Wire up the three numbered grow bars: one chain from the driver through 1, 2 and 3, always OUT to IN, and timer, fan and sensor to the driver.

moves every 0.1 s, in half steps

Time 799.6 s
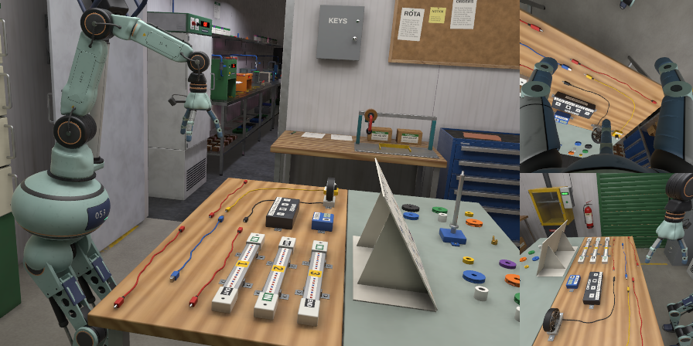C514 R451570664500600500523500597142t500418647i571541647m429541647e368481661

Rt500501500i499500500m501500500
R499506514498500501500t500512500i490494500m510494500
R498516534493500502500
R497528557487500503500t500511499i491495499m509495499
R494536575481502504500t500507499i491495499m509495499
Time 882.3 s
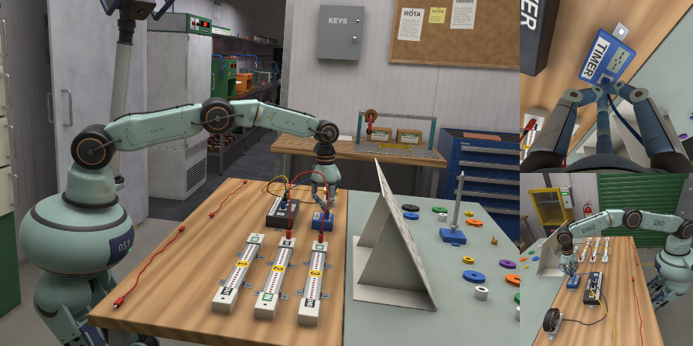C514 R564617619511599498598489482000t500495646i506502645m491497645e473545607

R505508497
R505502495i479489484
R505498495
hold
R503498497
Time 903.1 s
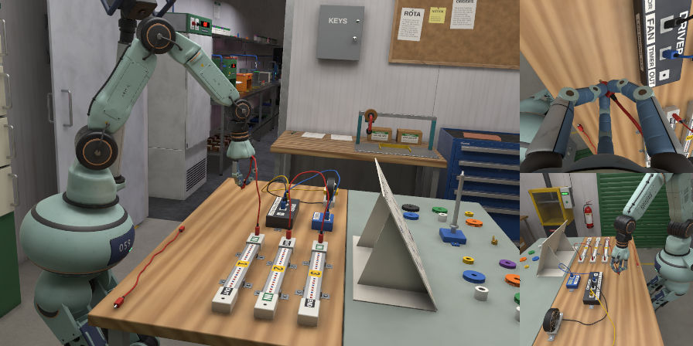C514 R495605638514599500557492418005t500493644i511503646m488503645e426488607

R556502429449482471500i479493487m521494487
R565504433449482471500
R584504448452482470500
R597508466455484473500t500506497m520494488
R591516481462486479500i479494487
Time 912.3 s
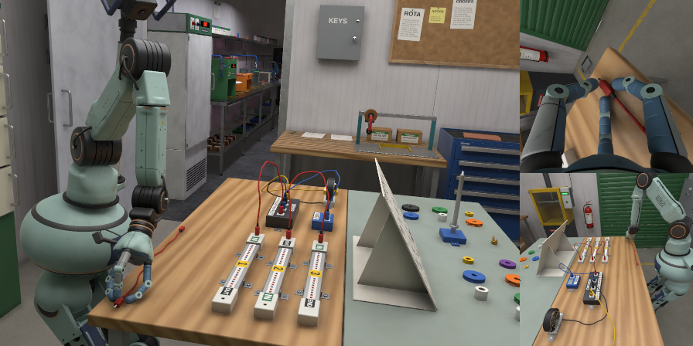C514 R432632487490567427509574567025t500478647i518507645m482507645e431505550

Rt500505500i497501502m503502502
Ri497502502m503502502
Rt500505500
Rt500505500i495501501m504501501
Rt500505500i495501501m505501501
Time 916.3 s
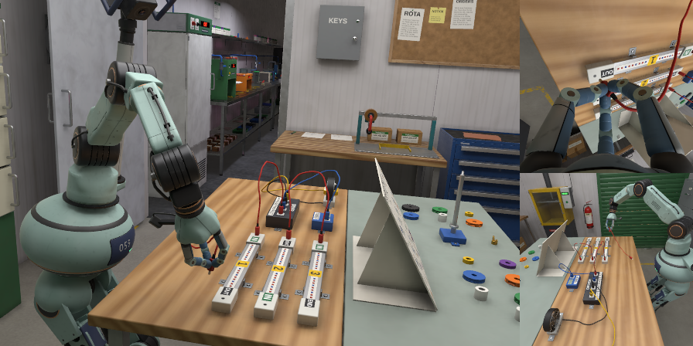C514 R482607484527588538561453564005t500494644i512504646m489504646e427521531

R530536495519500465500
R517542498511500480500
R504542499506500493500
R500528502t500505497m523494487
R498512501500502500500i476494486
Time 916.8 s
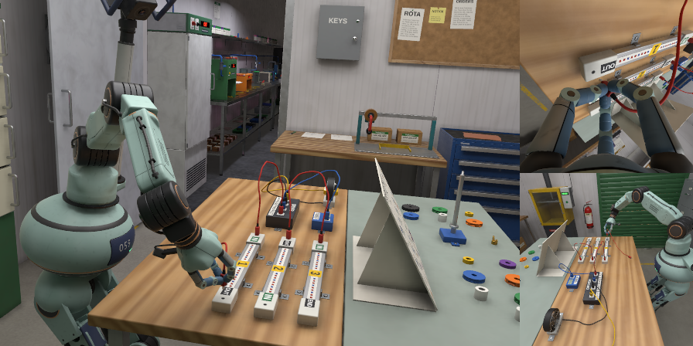C514 R487616484540579547552438559005t500494644i511504646m488504646e427530525

hold
hold
R502510499502500500500t500505498m523494486
R503518497
R503520497502500500500
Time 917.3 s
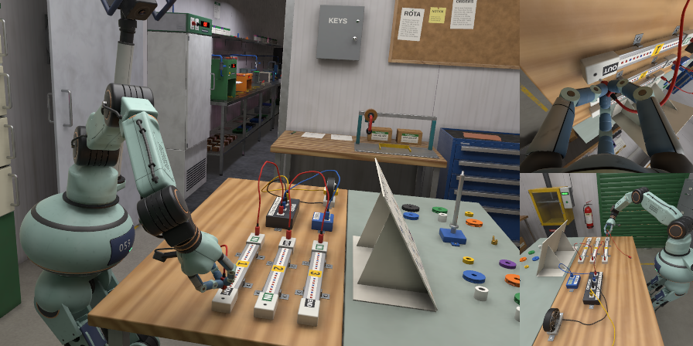C514 R487618483540578547552438559005t500493645i511504646m488504646e427532524

R500518498502500500500
R500514500t500504498
R500510500i476494485
R500508500m524494486
R500508500
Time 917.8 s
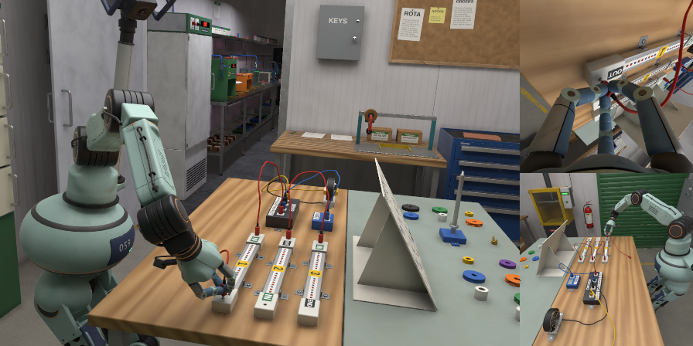C514 R487621483540578548552437558005t500494645i511504646m488504646e428534523

hold
hold
R500504500t500503498i475494485
hold
R502506500t500505498i471492481m528492481
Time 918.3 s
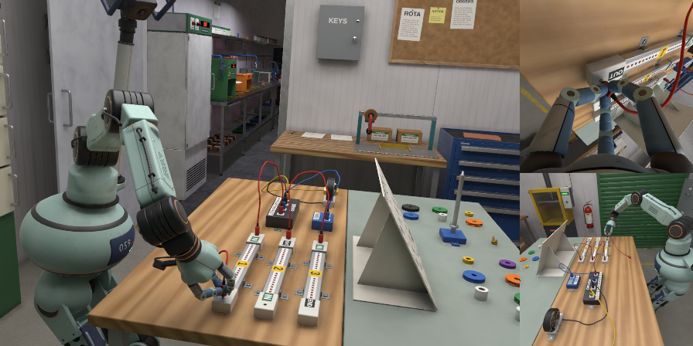C514 R487622483540578548552437558005t500494644i511504646m488505646e428535523

R502518500t500508496i468490477m531490477
R500530500i468489476m532490477
R500526500i469490478m530490478
Rt500514491i473486481m526486482
R504510501t500513491
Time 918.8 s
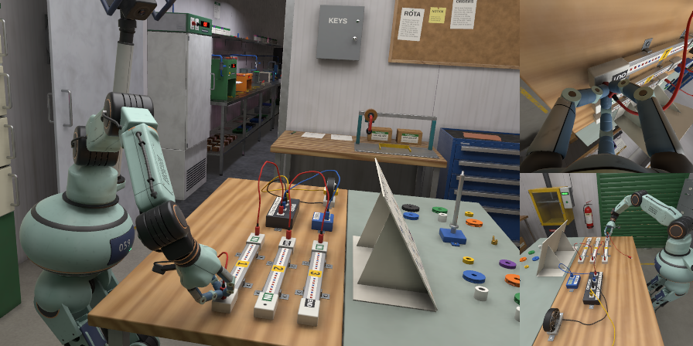C514 R487624483541578548552437558003t500496643i511506646m489506646e428536522

R503504503
R503504503t500512492m526486481
Rm526487481
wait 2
R502500500
R500496500
hold
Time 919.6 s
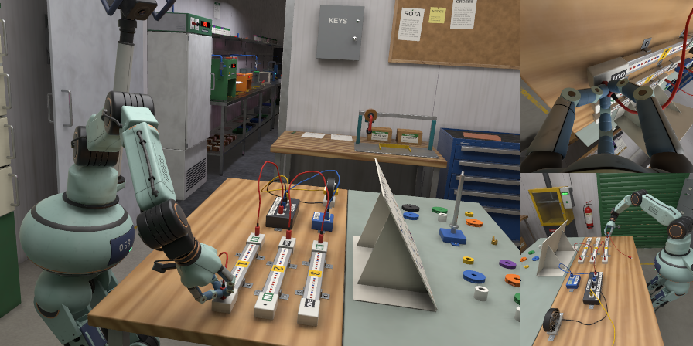C514 R487623483540578548552438558003t500495643i511504646m489504646e428535522

hold
R500500498t500510494i478491487m521491487
R502502499t500503498i492497496m508497496
Rt500499500i501500500m499500500
Rt500497500i502501500m497501500
R500502500t500495500i503502499m496502500
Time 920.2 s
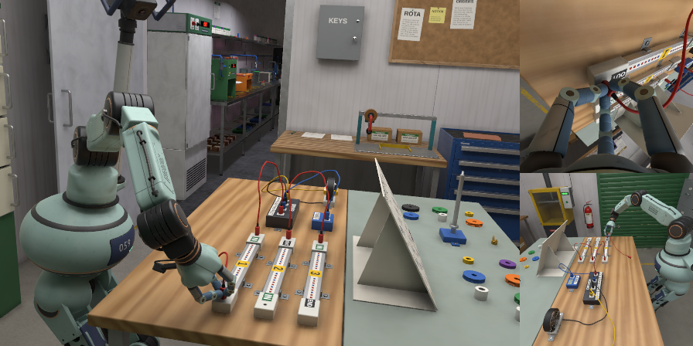C514 R487623483540578548552438558007t500494643i514505647m487505646e428536522

Rt500486502i507506499m491506500
Rt500485502i507507499m494505500
Rt500490502i504505500m497504500
R499496498
R489480487t500497502i499500501
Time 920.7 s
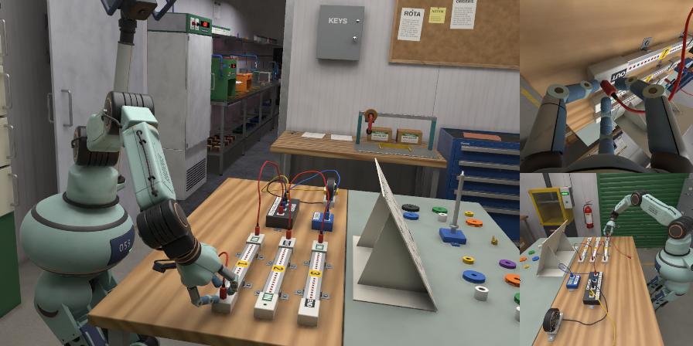C514 R487623482540578548552438558028t500479646i520511646m481510646e428536522

R477460476501502502500t500497502m500501501
R467440474502508509500t500499501i499500500
R463422481500514516500
R470408513501522529500
R482410549503530538500
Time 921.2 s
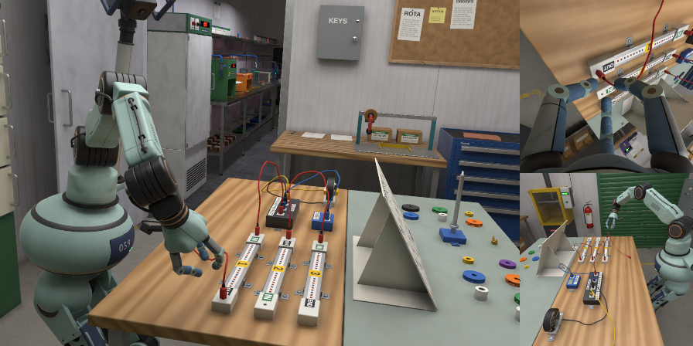C514 R478603481533584543570447549028t500478647i519511646m481511647e423525526

R489430571504534542500
R489452582504536542500
R488472584504536542500
R488484585504536544500
R488492584503536546500
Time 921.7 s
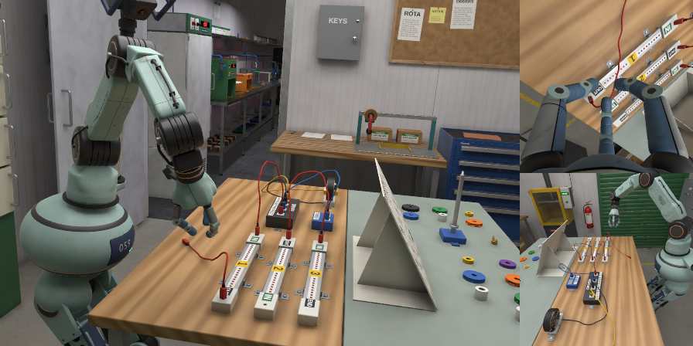C514 R475594500515591538595476521028t500478647i519511646m481511647e424505545

R489498582504534544500
R489500580506534543500
R490500576506536543500
R490500576504536544500
R490502578504536544500
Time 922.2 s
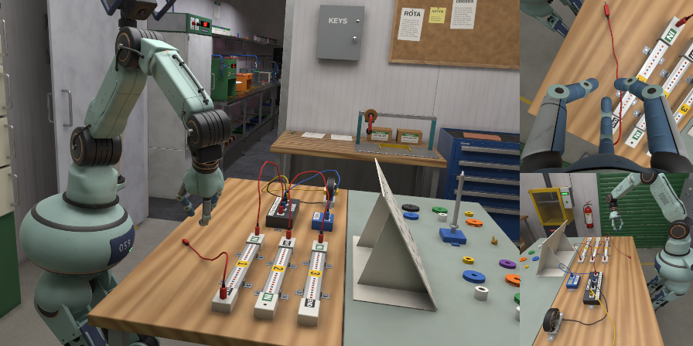C514 R470594524488590541597520484028t500478647i519511646m481511647e427499556

R488502577504536542500
R488506577504536542500
R487514581504536544500
R487526581504536544500
R488546575504536542500
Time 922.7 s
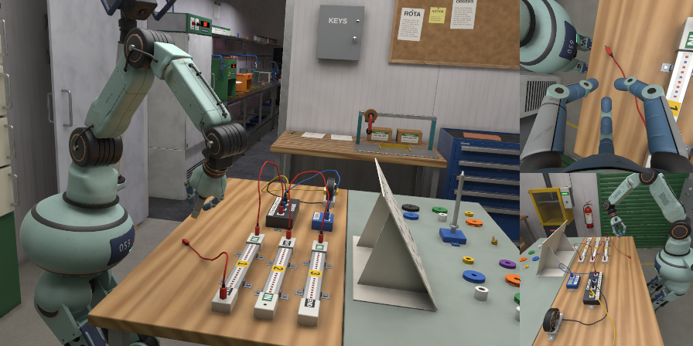C514 R466598546468580551570556456028t500478647i519511646m481511647e432499562

R488564569505536540500
R487578561505534538500
R488584551502530533500
R485580544502522525500
R484566533501512513500
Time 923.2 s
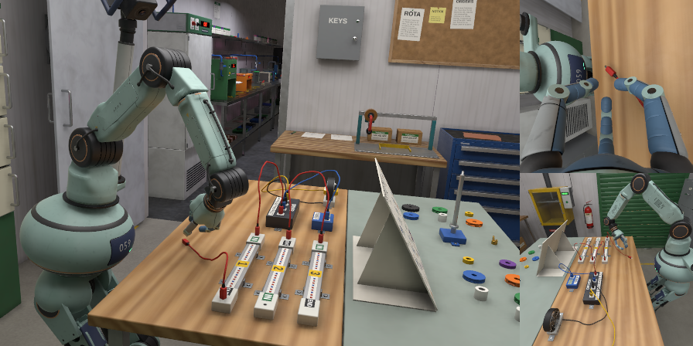C514 R462618561460567563537574444028t500478647i519511646m481511647e442510558

R486550523501506504500
R490536516
R494520509
hold
hold
R500500502
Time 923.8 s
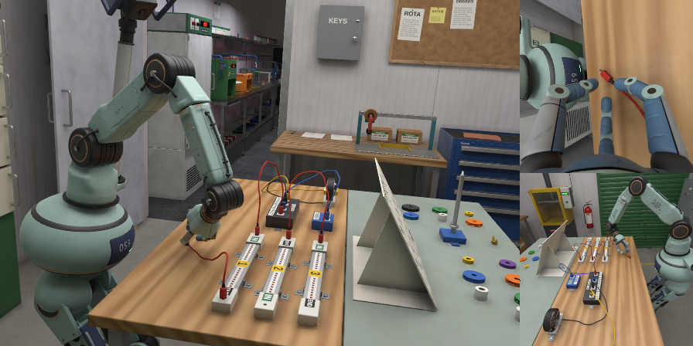C514 R460625564461567563535574443028t500478647i519511646m481511647e445513557

R496510509500498500500
R490518516
R487524521500498502500
R486526523498498500500
R487524520498498500500
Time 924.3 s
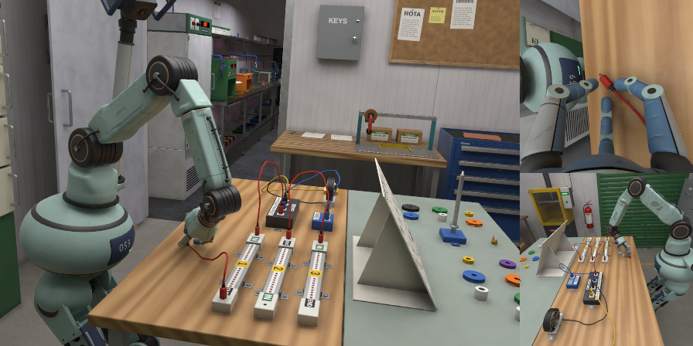C514 R458630569460567562536574444028t500478647i519511646m481511647e447515558

R488518516
R490514514
R493514511
Rt500506500i497501502m504501501
R497508505
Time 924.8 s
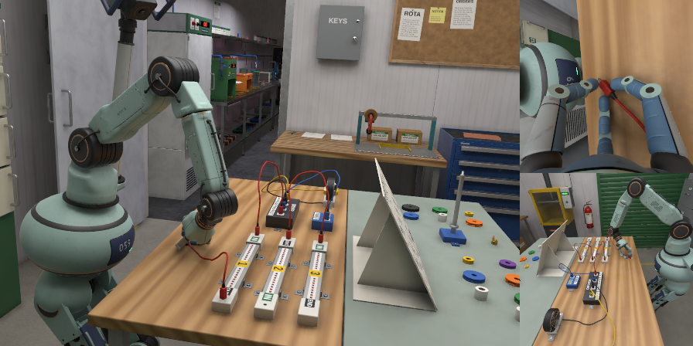C514 R456633571460567562536574443022t500479647i517505645m483505645e448515558

Rt500506500m504502502
Rt500506499i496502501m504502501
Rt500506500i496502501m505502501
Rt500505500i496502501m505502501
Rt500501500i499504501m502503500
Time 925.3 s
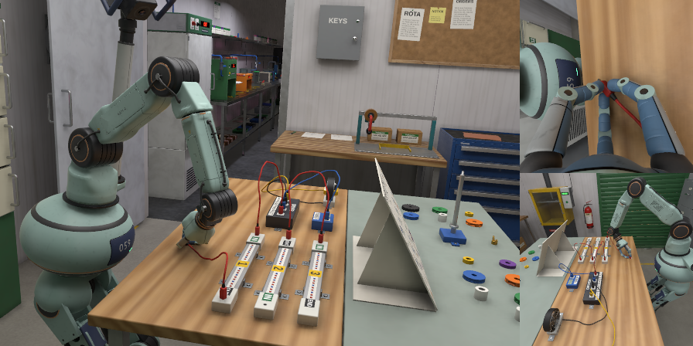C514 R456633572459567562536574443010t500488647i513503646m487503647e448515558

Rt500505496i492500496m509499495
Rt500511493i485496492m515496491
Rt500514491i481494489m519493488
Rt500513493m518494489
Rt500512494m518494490
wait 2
R500478500t500511494
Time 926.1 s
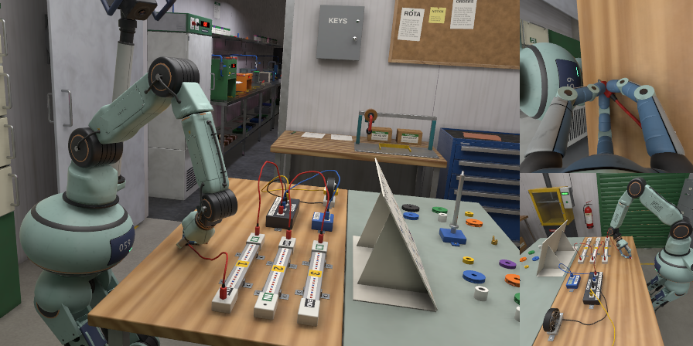C514 R456633572459567562536574444007t500490645i512502645m488502645e448515558

R500448500496502499500
R503418497488506499500t500508496m519493489
R507404489477512501500t500507496i482493489
R522404466469518501500m520493488
R539418439463522499500
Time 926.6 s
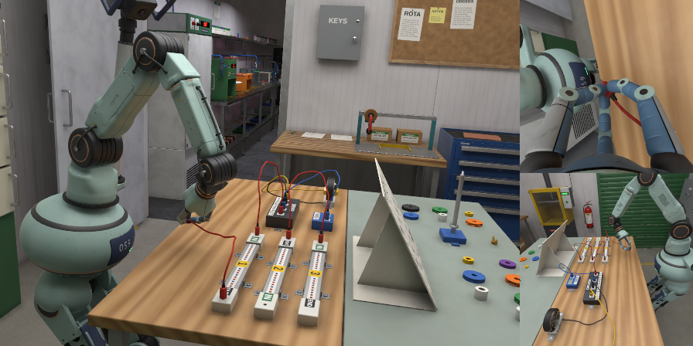C514 R458613569465576554531564430005t500492644i512503645m488503645e435499567

R553444416457524500500
R560470405452526501500
R563488402451528500500t500507497i481494489
R562496404449530500500
R561502408449528498500
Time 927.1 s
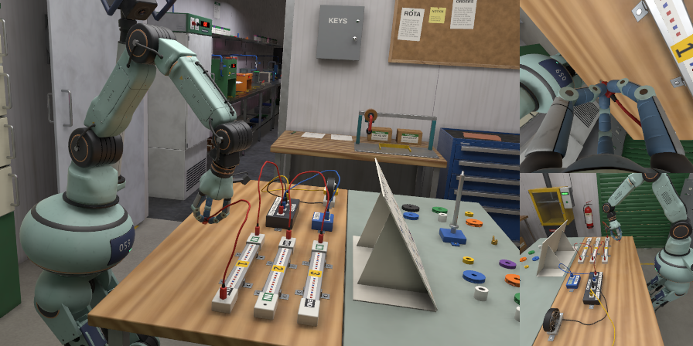C514 R474604543475594524509526404005t500492644i512503645m488503645e432496569

R560502412449526498500
R561502410447528500500
R564504406447530500500t500506496i480494488
R564506406449528498500
R564506404447526498500
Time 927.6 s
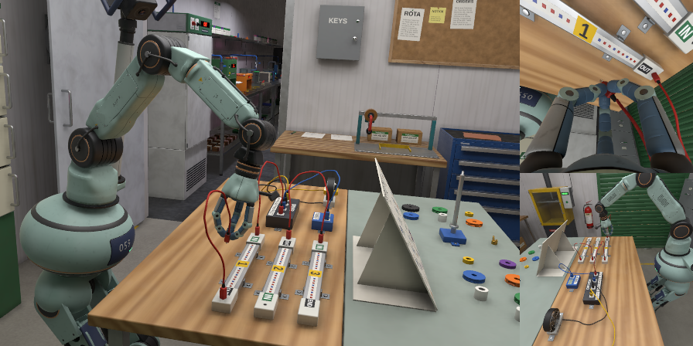C514 R491604517477596485482480404005t500492644i512503645m488503645e440503566

R565506400449526500500t500506497m521494487
R567508401453524499500
R566514403457522500500i480495488
R561522408463518499500
R546536427471512499500
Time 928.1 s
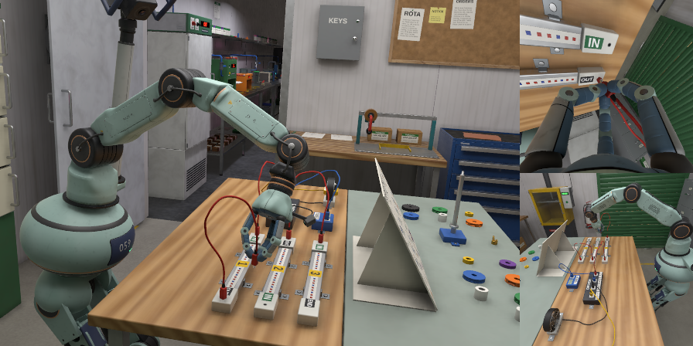C514 R508606490470584454462445425005t500492644i512503645m488503645e455525559

R534546444479510501500m521494488
R520550468487504501500t500505497
R507546489
R500528500i479495488
Rt500505498m522495487
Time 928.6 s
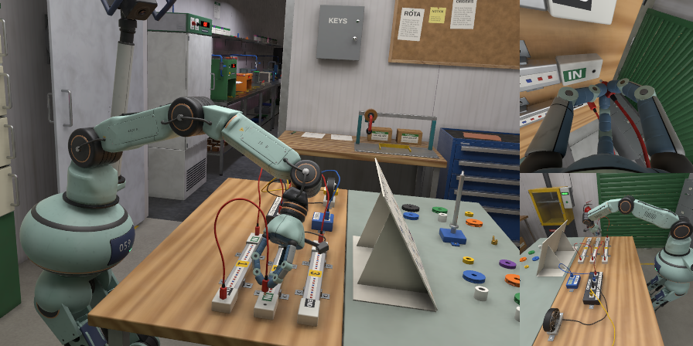C514 R513616482468578447459438433005t500492644i511503645m488503645e461539555

R500504500
Ri480495488m521495488
hold
hold
Ri479495488
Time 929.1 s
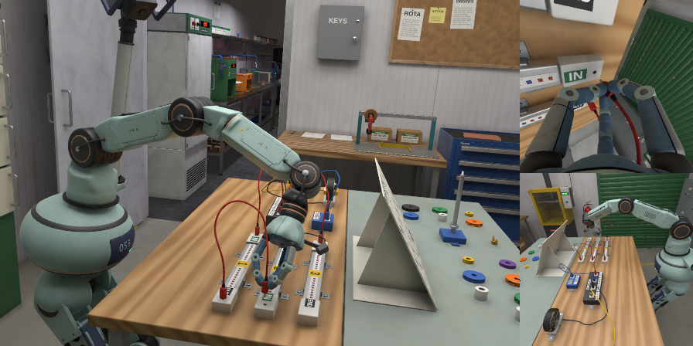C514 R513616482468578447460438433005t500492644i512503645m488504645e461539555

hold
R500504500503500497500i479496488
R500512498506500493500
R500516498508500494500t500504498m522495488
R500518500
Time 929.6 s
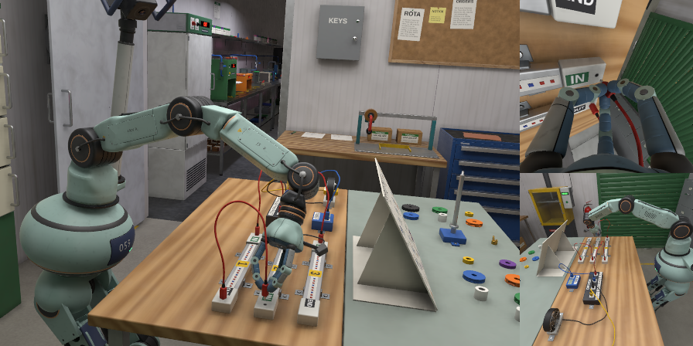C514 R513618482471581450458442431005t500492644i511504645m488504645e460539554

R500516500502500499500m522496487
R500512500
R500510500
R500510500
hold
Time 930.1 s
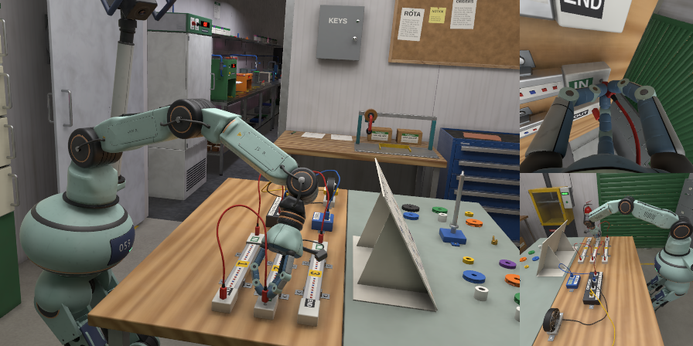C514 R513622482471582450457443430005t500493644i512504645m489504645e461541554

R500504500t500503499m522495487
hold
hold
R498518500t500507496i473492481m528491480
R498530500t500509495i471491480m530491479
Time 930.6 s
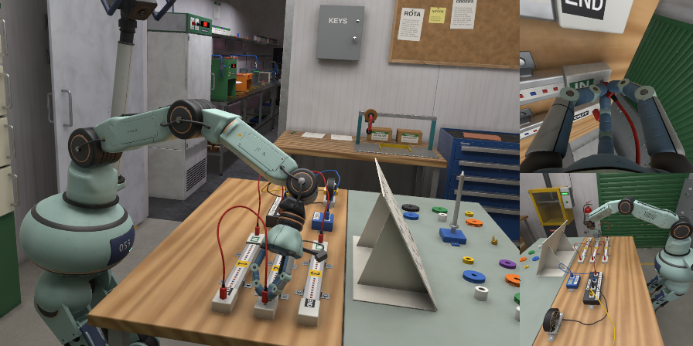C514 R513623482471582450457443430005t500493644i511504645m489504645e461541554

R500526500t500508496m530490479
Ri472491481m529491480
R499510498t500506497
R499504498
R499504498
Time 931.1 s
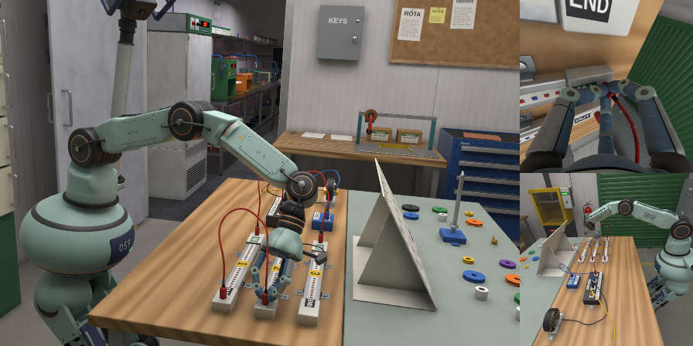C514 R513624482471582450457442430004t500494644i511505645m489505645e461542554

R499504498t500506497i472491480
hold
Rt500506497
hold
R498500500i471491480
R500496500m529491479
R500496500t500506497i471492480
hold
Rt500506497
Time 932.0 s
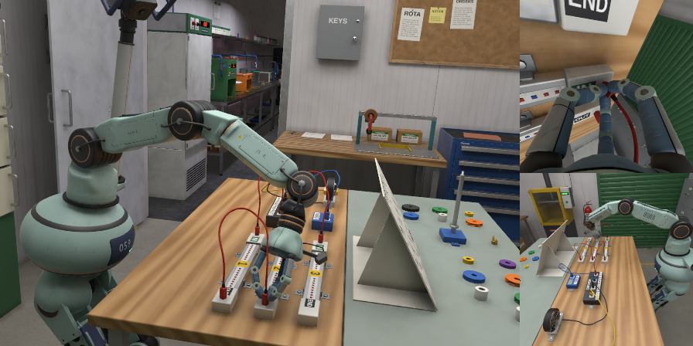C514 R513624482471582451457443430005t500493644i512504645m489504645e461542554

hold
Rt500504497i477493485m523493485
R500498500t500501499i492498496m508498496
R500502500t500499500i501501500m499501500
Rt500497500i503502500m498502500
Rt500495500i504503500m496503500
Rt500487501i508506500m493506500
Rt500489502i507507501m493507501
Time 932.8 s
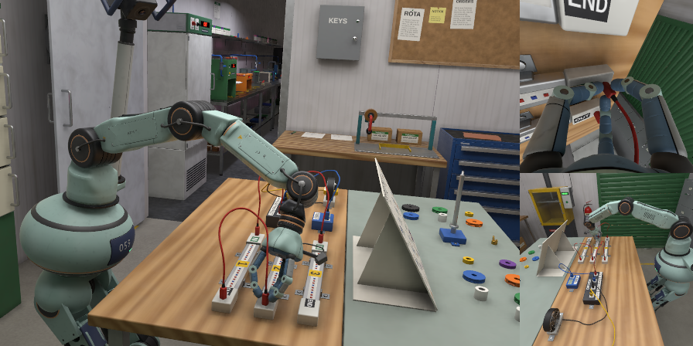C514 R513624482471582451457443430020t500484645i518508645m483508645e461542554

Ri503504502m497504501
R501498502t500495502
R507482514t500494502
R516462527t500494502i499500500
R525442541t500498501
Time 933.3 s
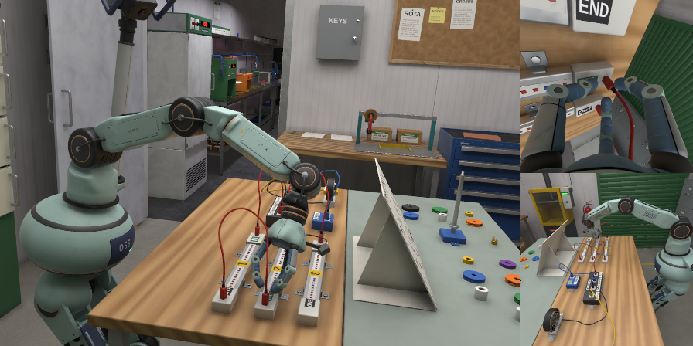C514 R515618486471582451457443430029t500477647i520511647m481511646e461539555

R531430551t500494500i505503500m495503500
R532424549t500486500i513508500m486508501
R524428539m487508500
R518436529
R512450519
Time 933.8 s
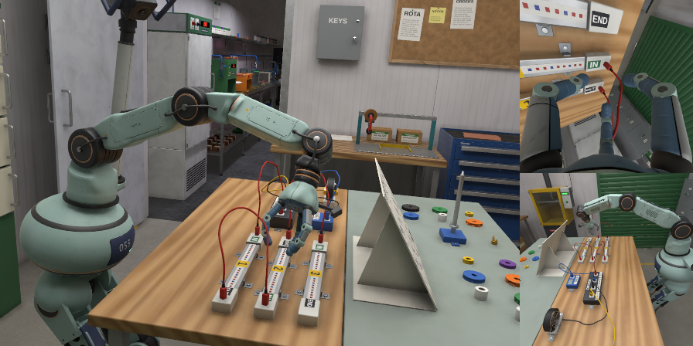C514 R522599497471582451457443430058t500463647i532518647m468518647e462533562

R508472510
hold
hold
hold
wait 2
R503484505
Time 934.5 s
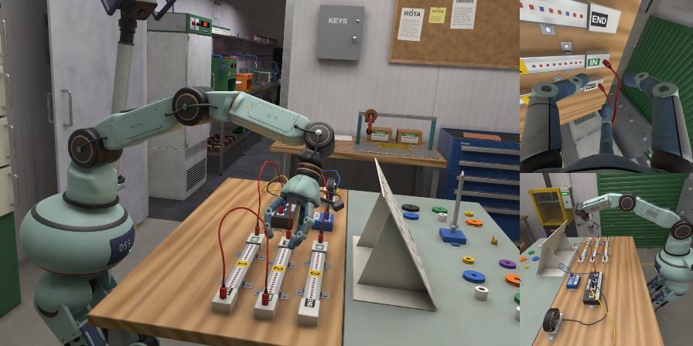C514 R523597498471582451457443430059t500463647i532519647m467519646e462533563

R506466510
R508450516
R510442519
R510442517
R509448514
